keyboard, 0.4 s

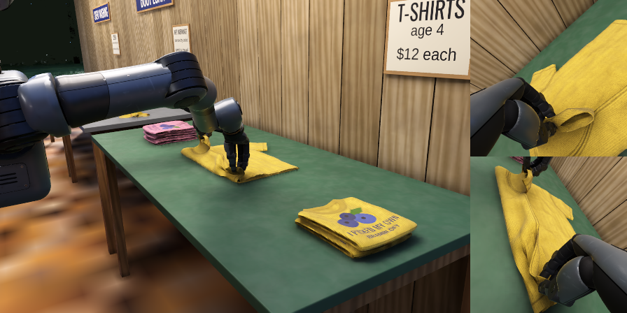R -18 395 1196, -1 100 -1, 28 1 96, 0, tips 18 38 123, 24 55 124, 6 55 124, -13 49 121. L -134 355 1465, -1 100 0, -90 -1 -44, 0, tips 16 -44 121, 24 -58 124, 6 -57 123, -13 -53 121. Base. Camera 441, -1 29 96, 100 4 0

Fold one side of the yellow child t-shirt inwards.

R> d7 f10 w4 x1 index 0 -1 0 ring 0 -1 0 L> d19 f31 w11 e2
